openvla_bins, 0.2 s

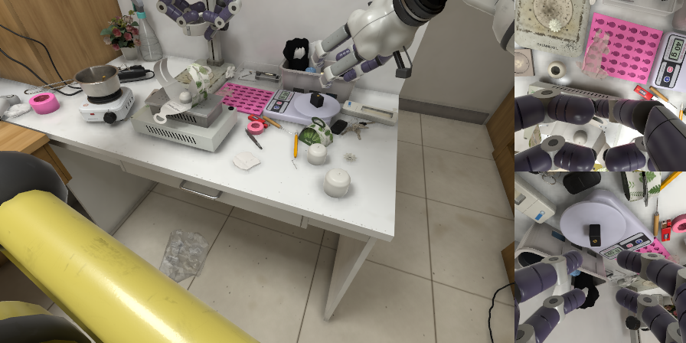R 211 -276 723, -30 12 95, -89 33 -32, 44, tips 29 -35 235, 29 35 235, -29 35 235, -29 -35 235. L -136 -386 746, 5 63 77, 99 10 -14, 0, tips 0 0 235, 29 -18 173, -29 -18 173, -29 18 173. Camera 1258, 0 -70 -71

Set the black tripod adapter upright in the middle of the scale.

130 132 112 128 128 128 56 128 128 128 128 128 128 128 128 128 128 128 128 128 128 128 128 128 128 0 128 128 128 128 128 128 128 128 128 128 128 128
